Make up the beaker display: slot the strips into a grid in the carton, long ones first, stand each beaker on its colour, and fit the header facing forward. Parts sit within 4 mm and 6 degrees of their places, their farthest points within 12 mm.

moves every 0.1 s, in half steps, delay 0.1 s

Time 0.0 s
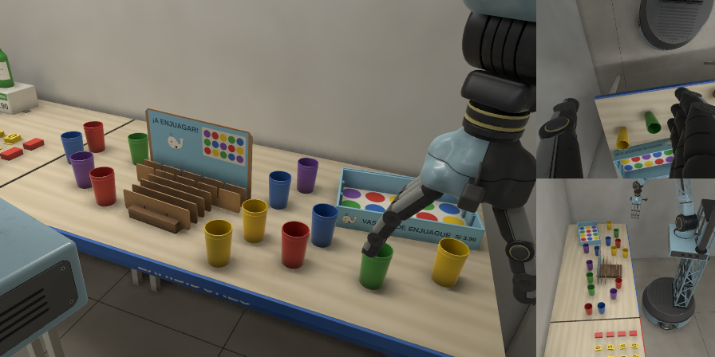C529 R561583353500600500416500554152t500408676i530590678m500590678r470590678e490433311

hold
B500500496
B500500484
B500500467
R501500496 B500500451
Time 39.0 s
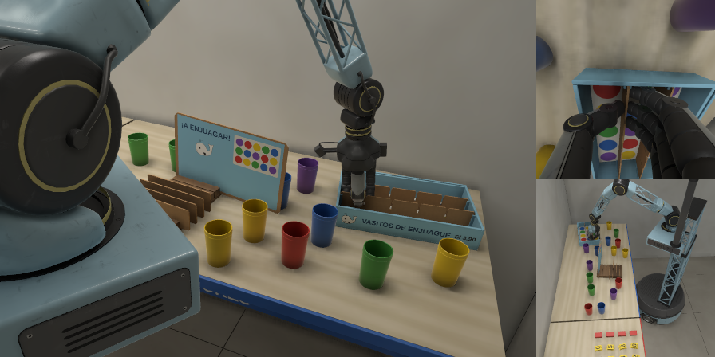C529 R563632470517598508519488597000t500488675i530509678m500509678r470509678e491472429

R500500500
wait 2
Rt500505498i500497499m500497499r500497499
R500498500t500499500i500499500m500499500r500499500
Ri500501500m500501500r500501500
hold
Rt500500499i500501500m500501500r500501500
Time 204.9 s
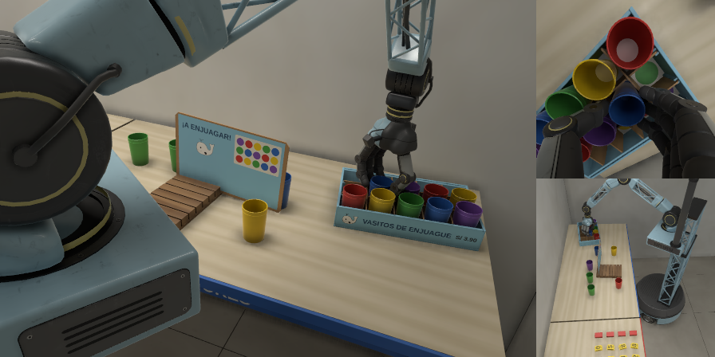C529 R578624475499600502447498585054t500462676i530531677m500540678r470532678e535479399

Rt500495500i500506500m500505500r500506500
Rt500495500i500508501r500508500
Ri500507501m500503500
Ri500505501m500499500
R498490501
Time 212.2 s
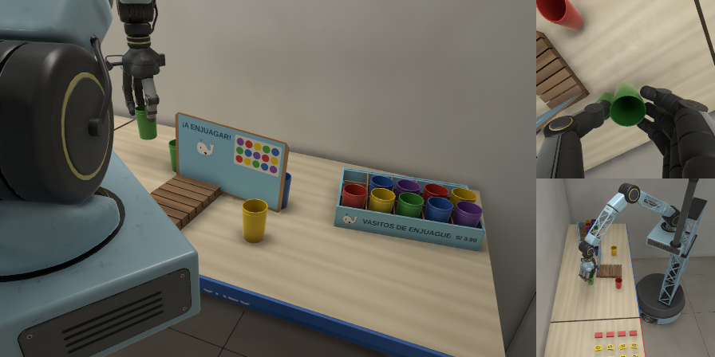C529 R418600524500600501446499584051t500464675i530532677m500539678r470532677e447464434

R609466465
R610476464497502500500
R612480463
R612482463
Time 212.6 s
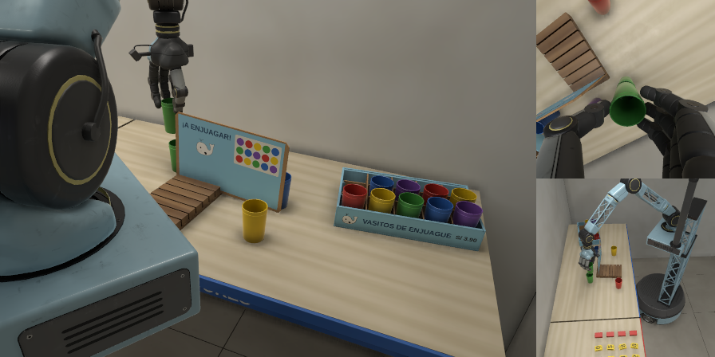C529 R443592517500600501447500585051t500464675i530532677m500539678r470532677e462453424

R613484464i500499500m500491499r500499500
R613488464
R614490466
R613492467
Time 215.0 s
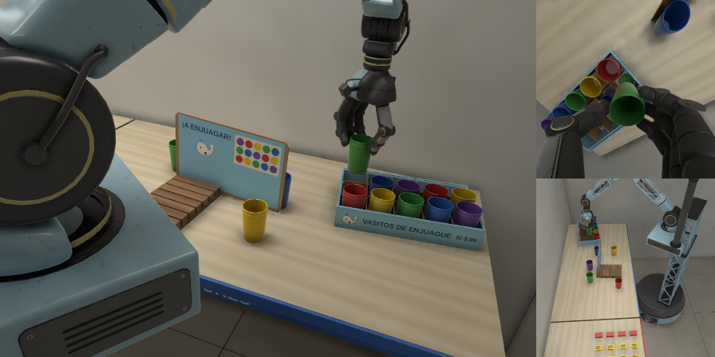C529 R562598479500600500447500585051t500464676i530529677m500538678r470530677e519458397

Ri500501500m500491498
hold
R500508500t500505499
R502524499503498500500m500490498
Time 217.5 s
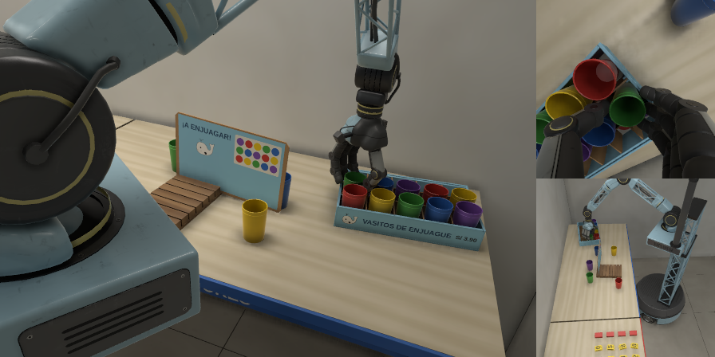C529 R562624479500600502446498584054t500463676i530532677m500540678r470531677e526473405

Rm500504500r500508501
Ri500506501m500501500
Ri500503500m500499500r500503500
R501488502m500498500
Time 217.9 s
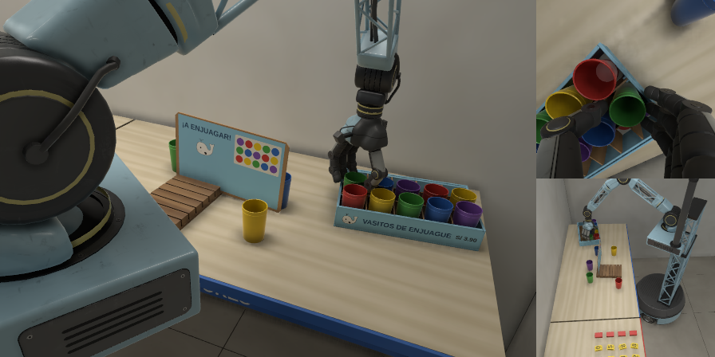C529 R562624479500600502446498584063t500458676i530539678m500544678r470539678e526473405

R500472503m500497500
R497458505500506500500
R494454505502516499500i500501500r500501500
R489462509500528497500t500499500
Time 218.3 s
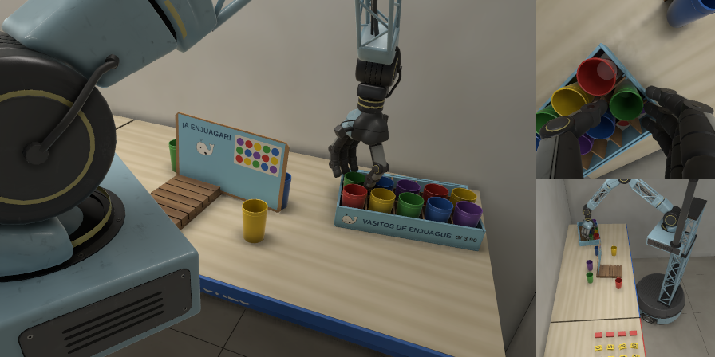C529 R562620479500600502447498585062t500457676i530541678m500542678r470541678e524470404

R485474513500534497500
R479486515500538497500i500501500m500501500r500501500
R478492518502540496500m500500499
R477494519501540494500t500499500i500501500m500501500r500501500
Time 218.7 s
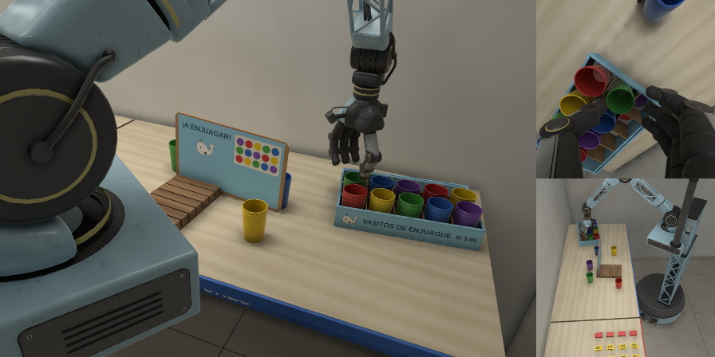C529 R559614482502600502467498594062t500456676i530541678m500542678r470541678e518465406

R474496522501540494500
R473498524499540496500t500498500i500501500r500501500
R472500523499540496500t500499500
R472500520499540496500t500498500i500502500m500501500r500502500
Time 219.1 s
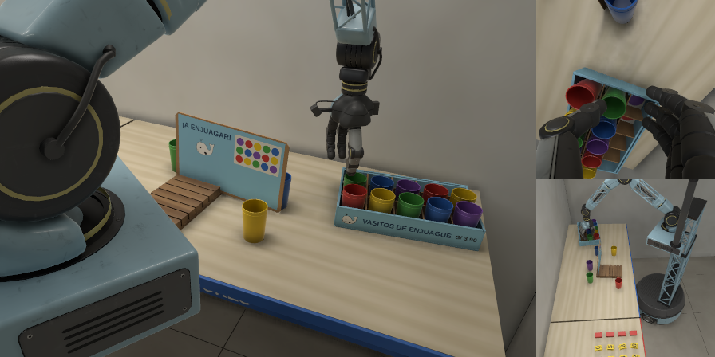C529 R553613486506600501498499600064t500455676i530542678m500543678r470542678e507464414

R470500517501540494500t500499500i500501500r500501500
R470498514499538496500t500499500i500501500r500501500
R468496511499538496500
R471496508499540496500t500499500i500501500m500501500r500501500
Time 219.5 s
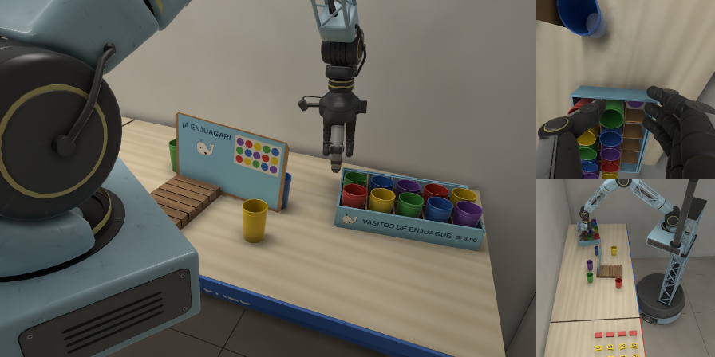C529 R548613489509600499522499597065t500455676i530543678m500543678r470543678e500464418

R470496504499540496500
R469496500497540497500t500498500i500502500m500502500r500502500
R467496498497540497500t500499500i500501500m500501500r500501500
R467494494497540497500t500499500i500501500m500501500r500501500
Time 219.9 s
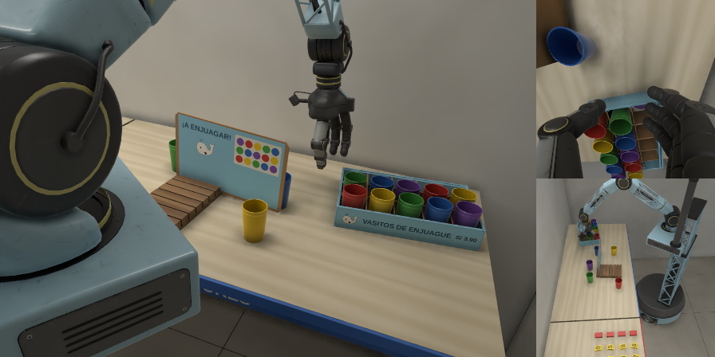C529 R541613490510599495552499586067t500454676i530544678m500544678r470544678e489463424

R467492491497538497500
R467494488497538497500t500498500i500501500m500501500r500501500
R467494488496540498500t500499500
R467494488495540497500t500498500i500502500m500502500r500502500
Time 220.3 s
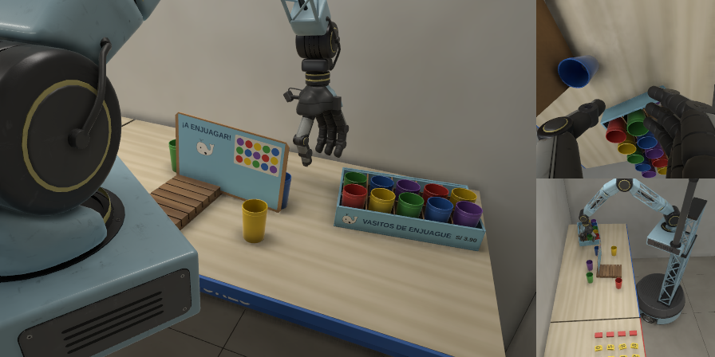C529 R536611489511599491571499571068t500453676i530545678m500545678r470545678e483462425

R467494485496540498500t500499500i500501500m500501500r500501500
R467496485496538498500t500499500i500501500m500501500r500501500
R469494484496540498500
R467496485496540498500t500499500i500501500m500501500r500502500
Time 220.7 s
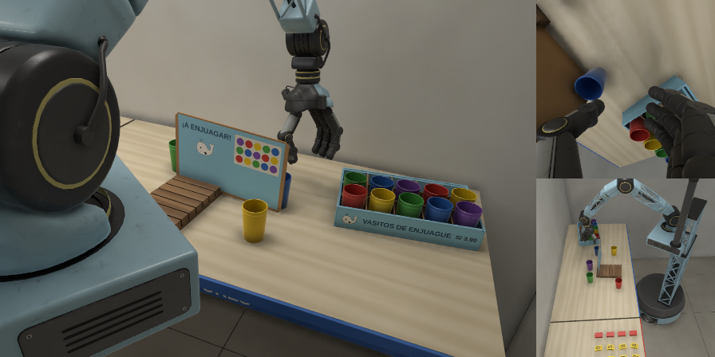C529 R528610485509599485589499546070t500452676i530546678m500546678r470546678e474461428

R467496485496540498500r500501500
R467496485496538501500t500498500i500502500m500502500r500501500
R469496484496538501500t500499500i500501500m500501500
R469496484496540501500t500499500i500501500m500501500r500501500
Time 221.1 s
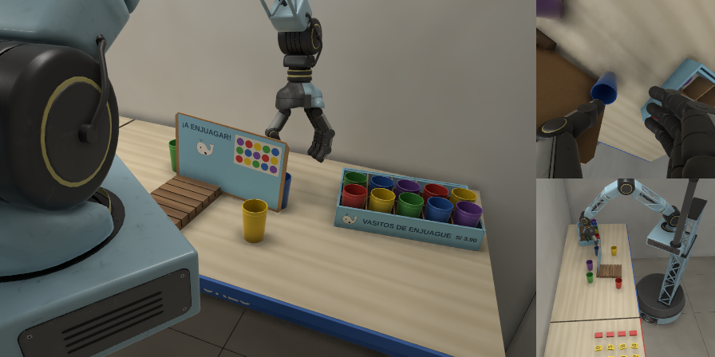C529 R522609482504598481598499519072t500451676i530547678m500547678r470547678e469461429

R470498486494540499500t500499500i500501500m500501500
R476502486494540499500
R476508486496540501500
R480512488496540501500t500499500i500501500m500501500r500501500
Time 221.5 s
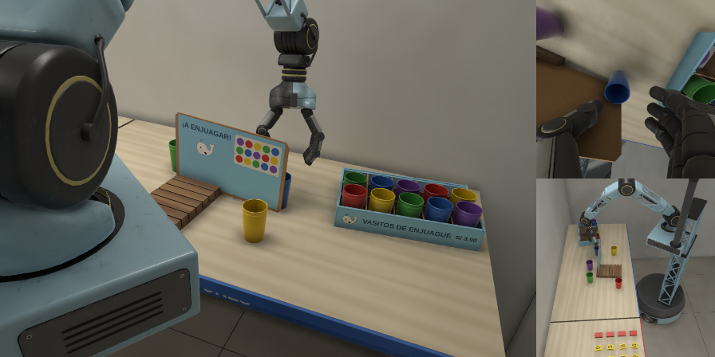C529 R516609480500597478600499495074t500450676i530547678m500547678r470547678e466461430

R484516490497538503500
R491520495497532503500
R496524498498524501500
R500518500498514501500
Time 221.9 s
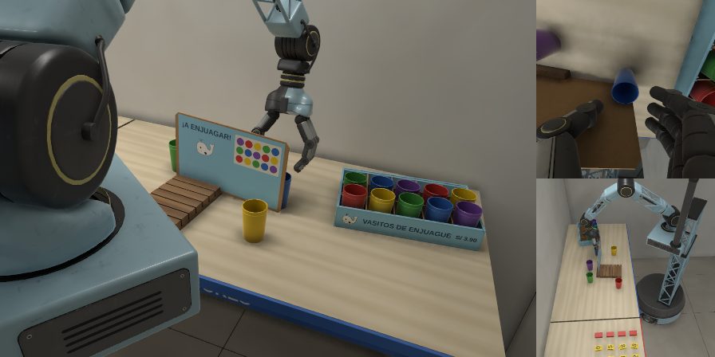C529 R513612478492597476595500469075t500450676i530548678m500548678r470548678e466463431

hold
R502502499
hold
hold
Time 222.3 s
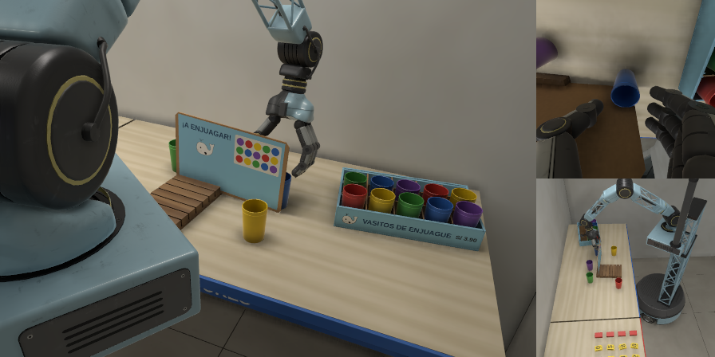C529 R513615478490597476593500463075t500450676i530548678m500548678r470548678e467466433

R497512500t500501500i500499500m500499500
R496526498t500502500i500498500m500498500r500498500
R496536498i500499500m500499500r500499500
R499536498t500505500i500498500m500498500r500497500
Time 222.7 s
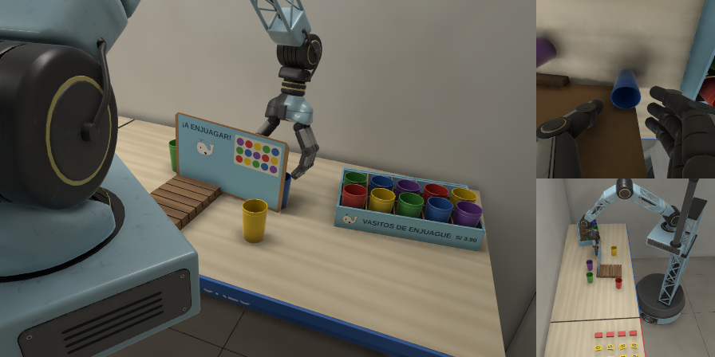C529 R512618478490597476593500463073t500451676i530547678m500547678r470547678e467468434

R499534498t500503500i500497500m500497500
R500530500t500505500i500494500m500494500r500494500
R500518500t500507500i500491500m500491500r500492500
Rt500510500i500489500m500489500r500490500
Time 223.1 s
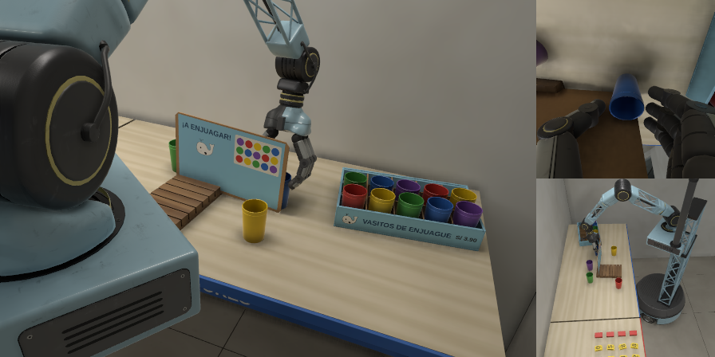C529 R512624478490597476593500463067t500454676i530544678m500544678r470544678e468471436

Rt500502500i500499500m500499500r500499500
Rt500505499i500498500m500498500r500498500
Rt500503500i500498500m500497500r500498500
Rt500505500i500495500m500495500r500495500
